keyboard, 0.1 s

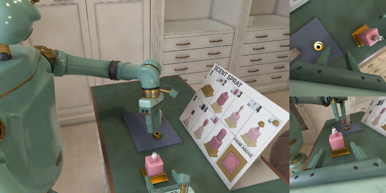R 49 577 523, -25 21 94, 97 0 26, 76. L 31 538 731, 8 97 -24, -48 -17 -86, 46. Base. Camera 639, 0 49 87, 100 1 0

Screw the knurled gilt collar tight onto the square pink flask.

L> d1 f7 w15 i3 q6 j2
